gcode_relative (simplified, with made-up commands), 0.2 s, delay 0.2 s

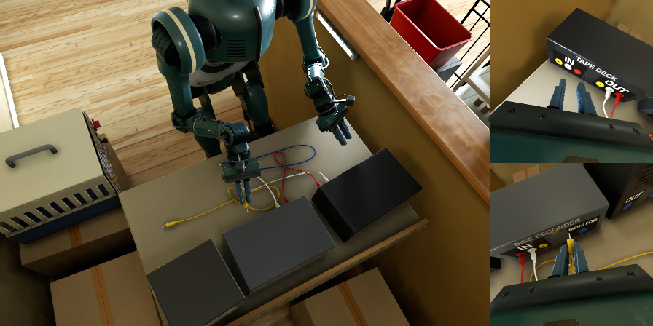R 458 -257 848, 65 -27 -70, -35 -94 4, 11. L 482 151 864, 74 19 -65, 25 -97 -1, 22. Base. Camera 745 -549 1834, -35 33 -88, 60 80 6

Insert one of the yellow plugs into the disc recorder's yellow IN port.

T1 G91 G1 X7.9 Y20.8 Z-6.9 A1.1 B1.7 C3.0 S0.0
